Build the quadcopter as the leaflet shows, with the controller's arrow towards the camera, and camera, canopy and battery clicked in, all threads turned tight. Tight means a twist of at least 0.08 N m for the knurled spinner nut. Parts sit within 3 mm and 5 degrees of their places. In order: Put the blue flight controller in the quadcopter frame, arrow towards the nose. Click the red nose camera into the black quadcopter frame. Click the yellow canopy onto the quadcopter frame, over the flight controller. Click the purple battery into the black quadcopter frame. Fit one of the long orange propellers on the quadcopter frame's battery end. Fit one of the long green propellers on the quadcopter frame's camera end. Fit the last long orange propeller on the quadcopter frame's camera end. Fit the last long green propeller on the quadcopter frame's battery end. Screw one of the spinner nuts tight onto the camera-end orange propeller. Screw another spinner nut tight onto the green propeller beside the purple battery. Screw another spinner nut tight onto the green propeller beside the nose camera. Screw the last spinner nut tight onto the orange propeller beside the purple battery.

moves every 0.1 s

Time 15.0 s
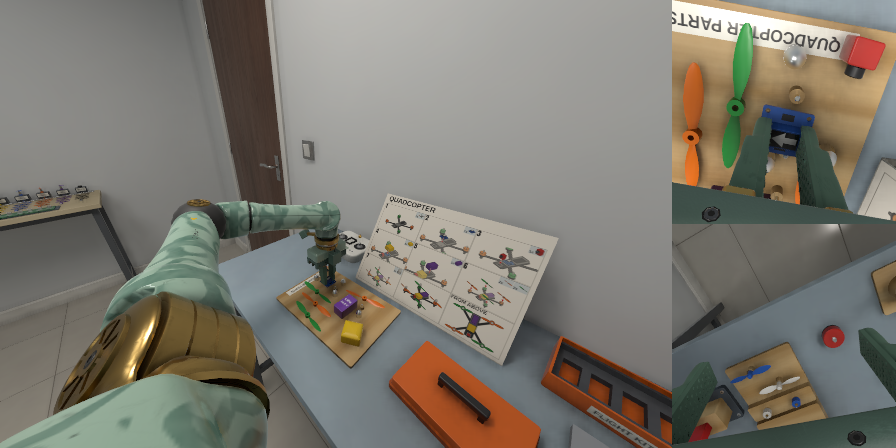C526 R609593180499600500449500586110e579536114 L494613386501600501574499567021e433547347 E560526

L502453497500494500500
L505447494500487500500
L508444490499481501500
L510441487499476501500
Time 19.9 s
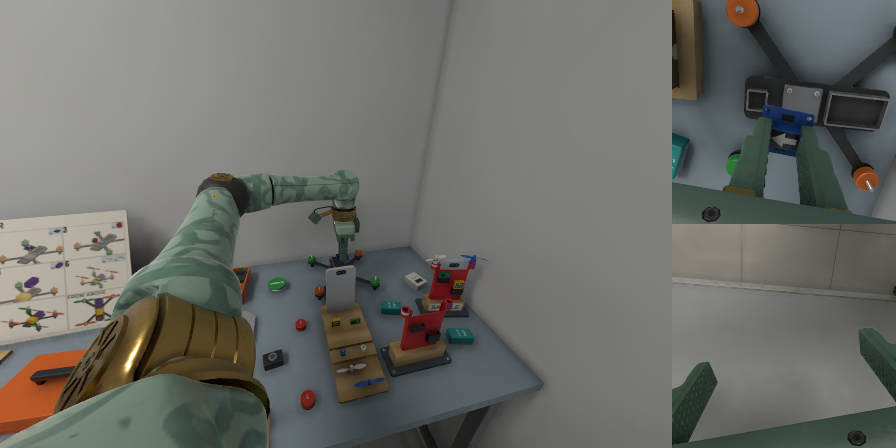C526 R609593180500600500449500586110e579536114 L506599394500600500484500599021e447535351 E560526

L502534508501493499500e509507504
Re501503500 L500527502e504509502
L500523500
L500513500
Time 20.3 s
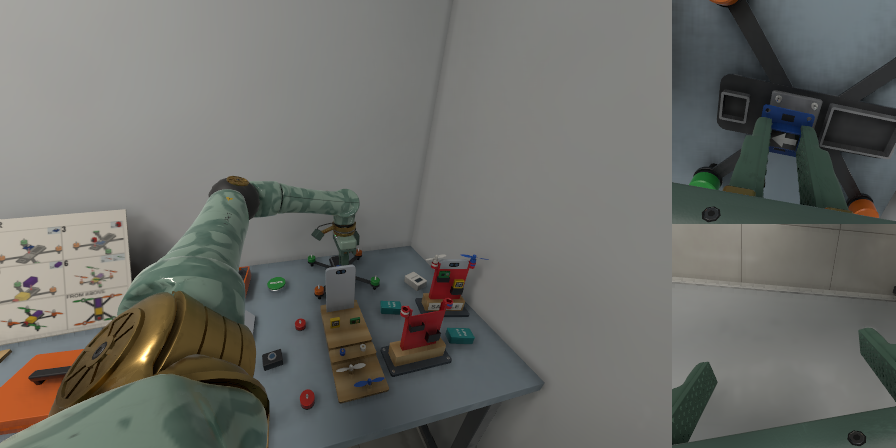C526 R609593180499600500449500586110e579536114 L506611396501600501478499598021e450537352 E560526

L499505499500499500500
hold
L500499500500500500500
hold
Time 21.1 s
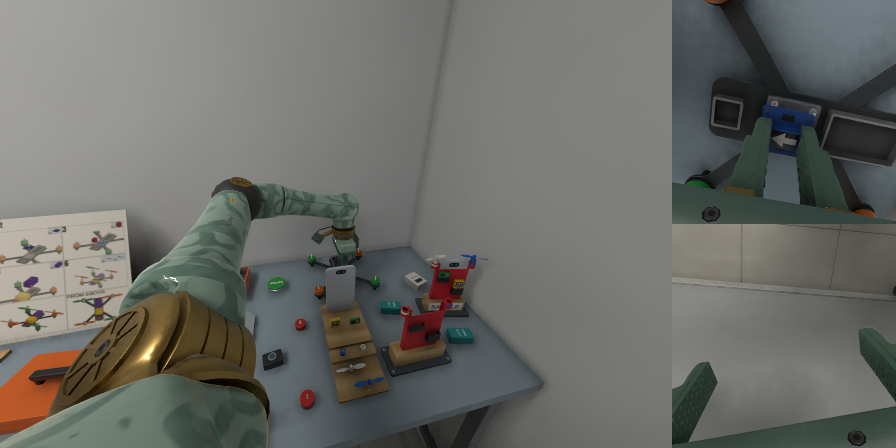C526 R609593180499600500449500586110e579536114 L506613397501600501477499597021e451538353 E560526

L498509502
L499506500
hold
hold
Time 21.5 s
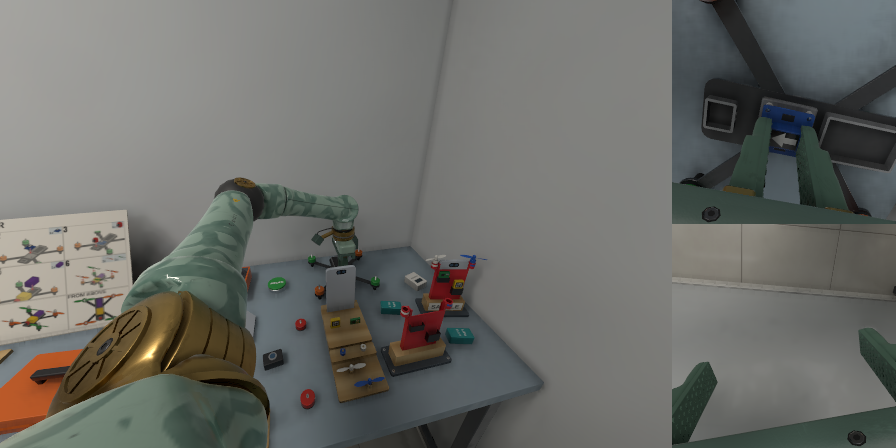C526 R609593180499600500449500586110e579536114 L506615398500600501477499597021e452538353 E560526

L500498500
L500490499
L500491499
hold
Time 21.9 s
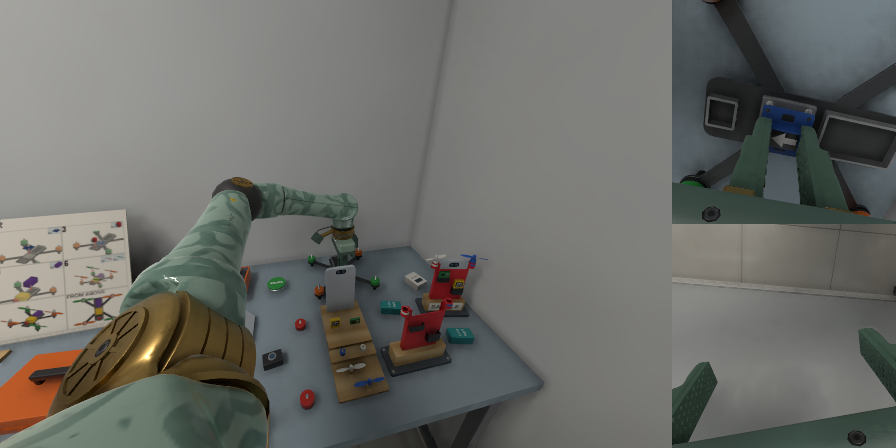C526 R609593180500600500449500586110e579536114 L506613397501600501477499597021e451538353 E560526

hold
L500501500
L500502500
L500503500
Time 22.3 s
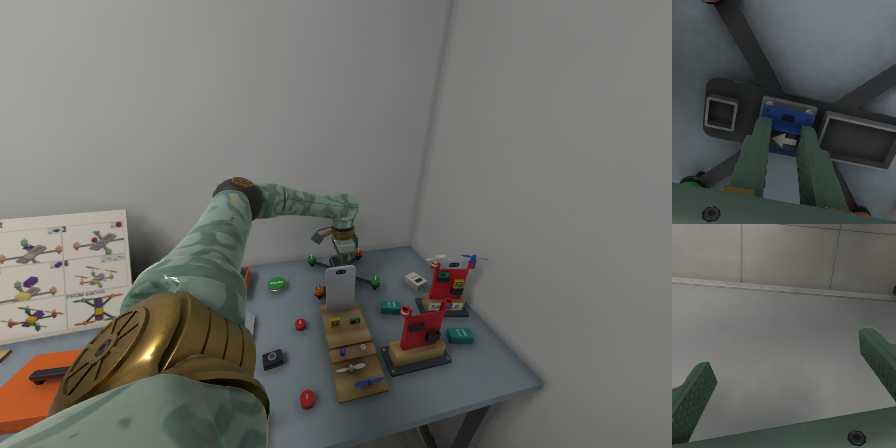C526 R609593180499600500449500586110e579536114 L506614397501600501477499597021e452538353 E560526

L500502501
L499501501
L499500500
L499501499
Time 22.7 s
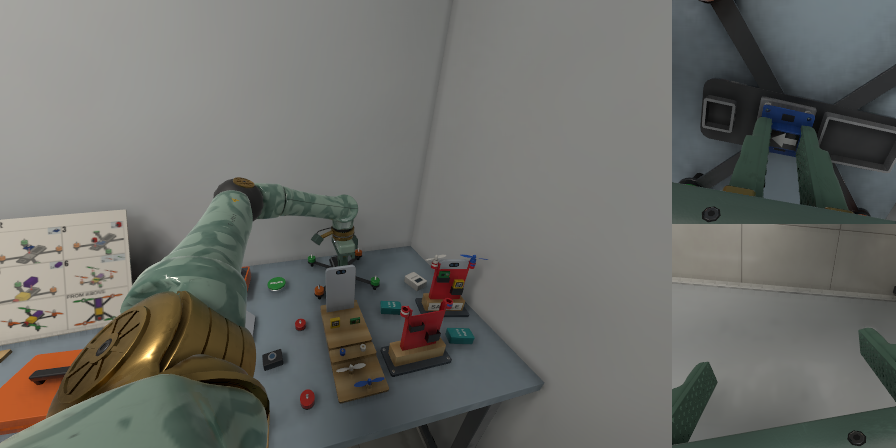C526 R609593180499600500449500586110e579536114 L505614398501600501477499597021e452538353 E560526

L499501498
L500500499
L501500499
L501502500
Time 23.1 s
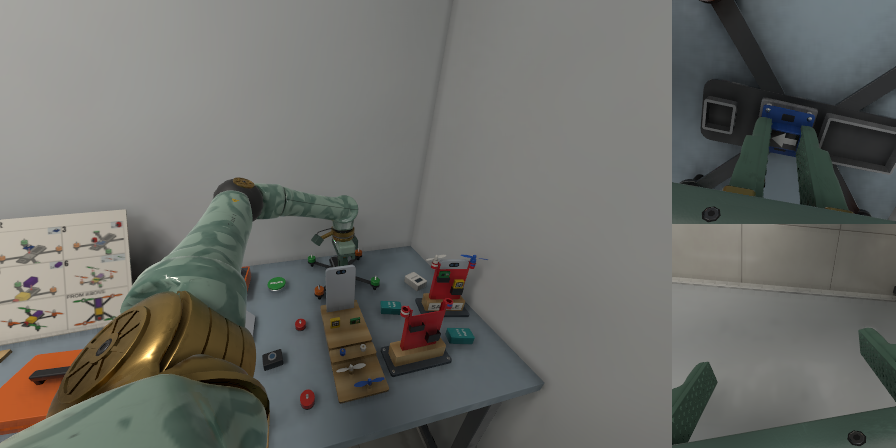C526 R609593180499600500449500586110e579536114 L506615397500600501477499597021e452538353 E560526

L500504500
L499503500499500500500
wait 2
L499501500500500500511
hold
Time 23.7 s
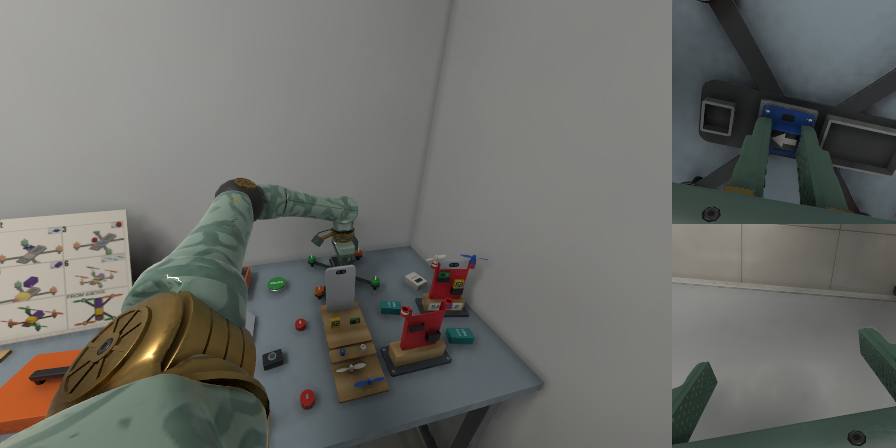C526 R609593180499600500449500586110e579536114 L506616398501600501477500597021e452538353 E560526

hold
hold
hold
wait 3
L499499500
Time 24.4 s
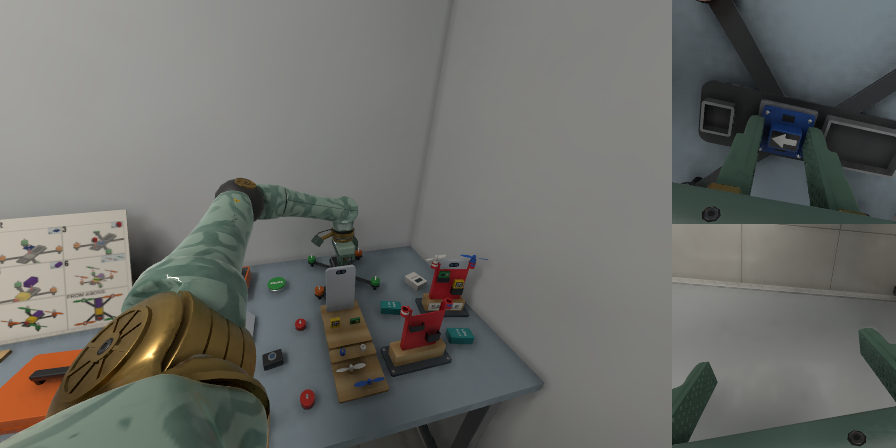C526 R609593180499600500449500586110e579536114 L506616398501600500477500597032e452538353 E560526

L500487500
L500472498500501500500
L502461492500504500500
L504456484500508500500
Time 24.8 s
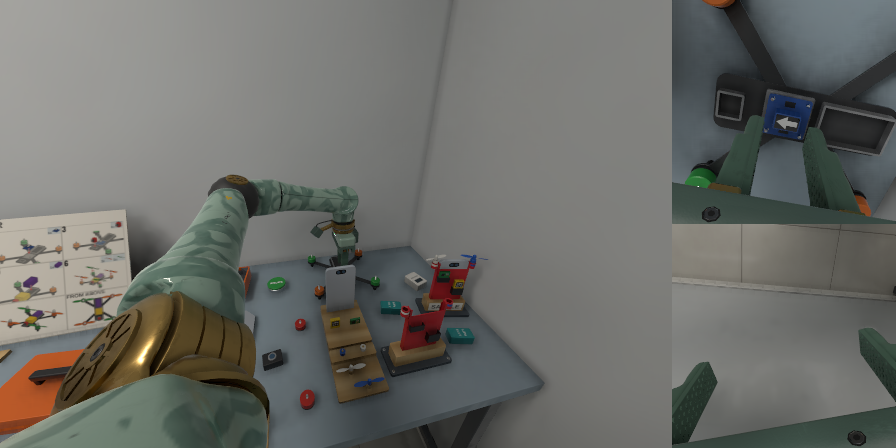C526 R609593180499600500449500586110e579536114 L506606396501600500479500598032e449536352 E560526

L507458474500513500500
L509461466500517501500
L510463462500519501500
L510463461499520501500
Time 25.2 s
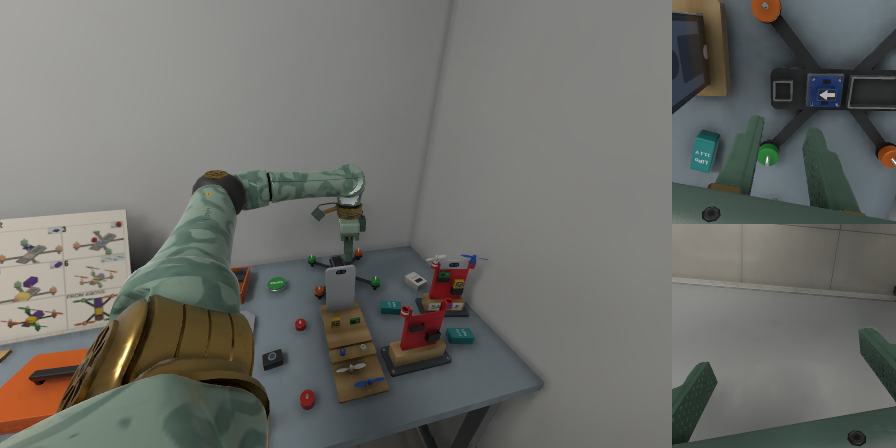C526 R609593180499600500449500586110e579536114 L509589384500600501501499600032e444534350 E560526

L509464461499520500500
L509464462499520500500
L508468466499518501500
L507473471499515501500e504488499
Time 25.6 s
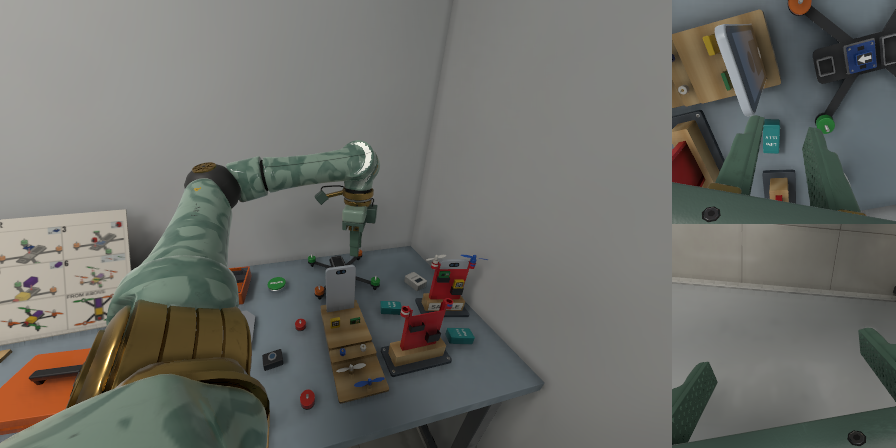C526 R609593180499600500449500586110e579536114 L513575368500600501528499596032e443529349 E560526

L504484482e503495500
L501494493499503500500
hold
hold
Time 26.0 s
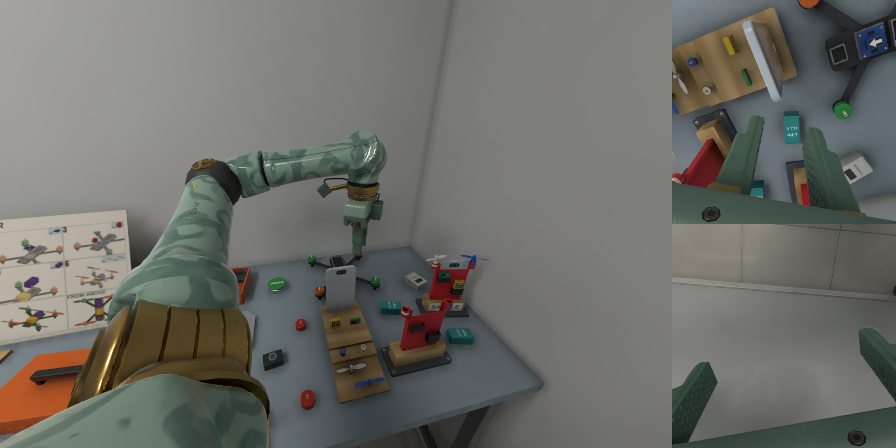C526 R609593180499600500449500586110e579536114 L514571364500600500535500594032e444528349 E560526

hold
B499502504
B497505512
B495509522
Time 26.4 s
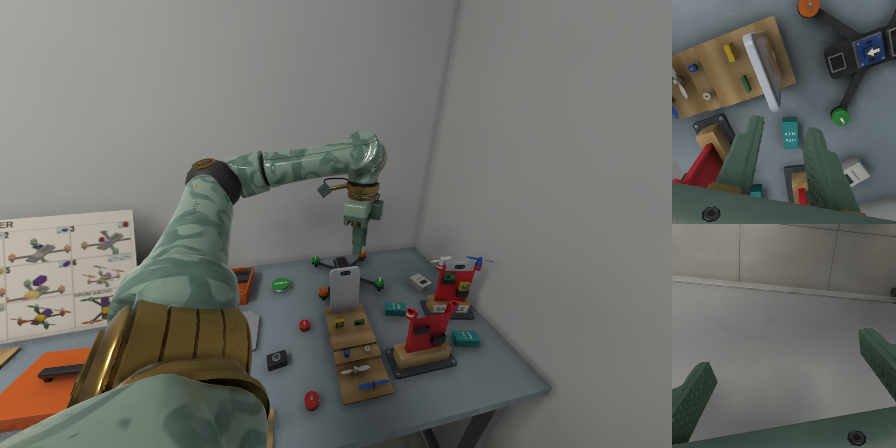C526 R609593180499600500449500586110e579536113 L514571364500600500535500594032e445528349 E560526

B492513530
B490517539
B488521546
B486524554
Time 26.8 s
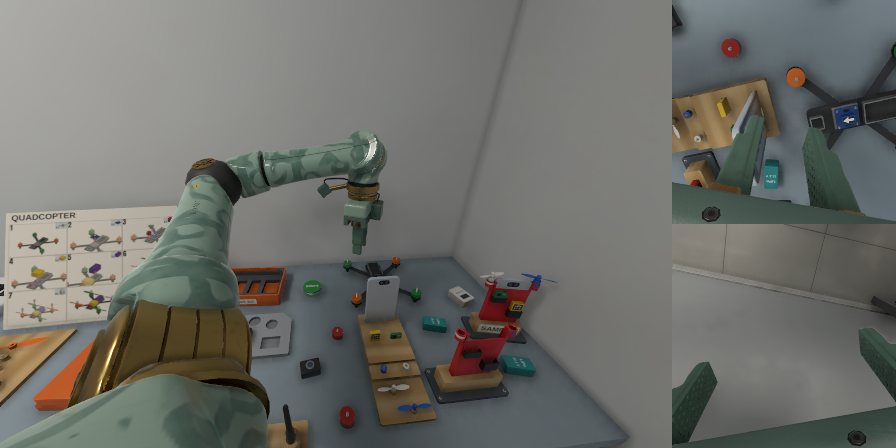C526 R609593180499600500449500586110e578536111 L514571364500600500535500594032e448528349 E560526

B484526561
B482528568
B480531573
B479533576
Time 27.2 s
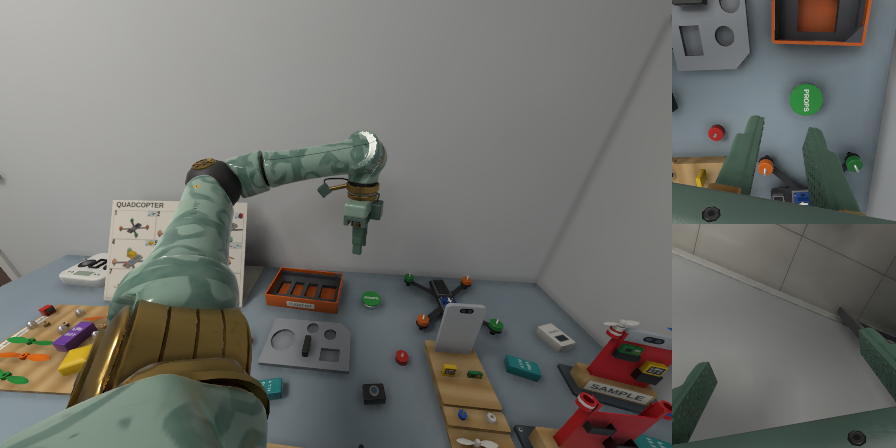C526 R609593180499600500449500586110e578536110 L514571364500600500535500594032e450528349 E560526

B478534580
B477535583
B477536585
B477536586
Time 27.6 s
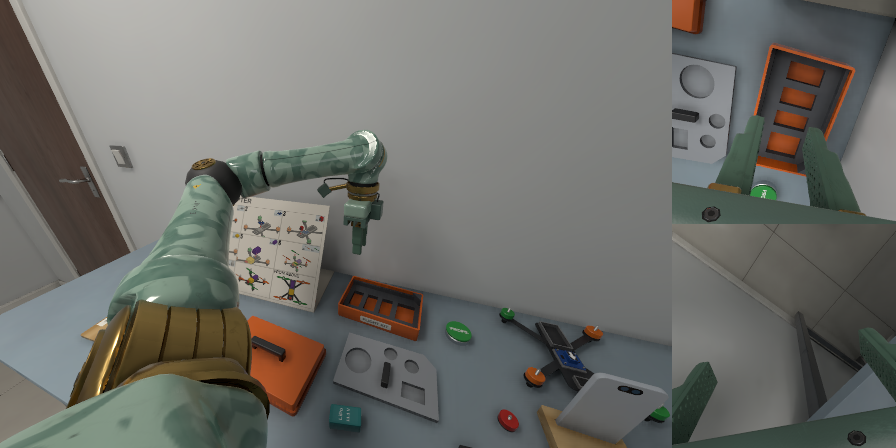C526 R609593180499600500449500586110e578536110 L514571364500600500535500594032e450528349 E560526

B477536585
B476536585
L499499499 B478534581
B478533579
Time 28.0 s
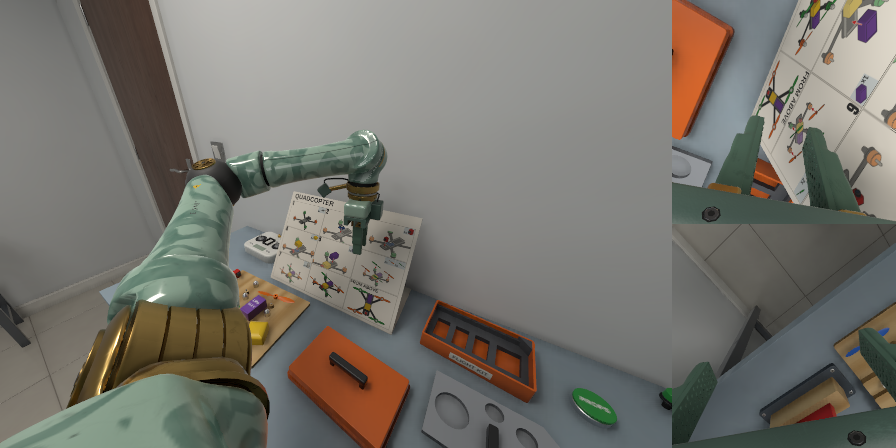C526 R609593180499600499449500586110e578536110 L514571364500600500535500594032e450528349 E560526

B480532575
B481530569
B483528564
B485524557
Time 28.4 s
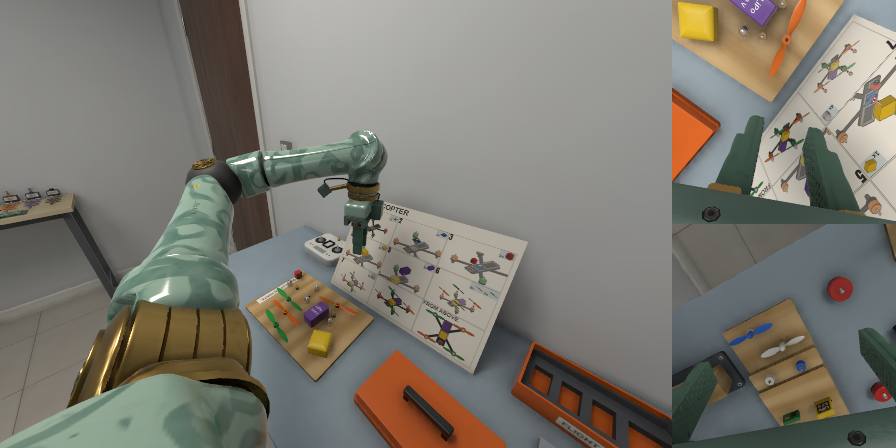C526 R609593180499600499449500586110e579536111 L514571364500600500535500594032e449528349 E560526

B487521550
B489518541
B492515534
B494511526
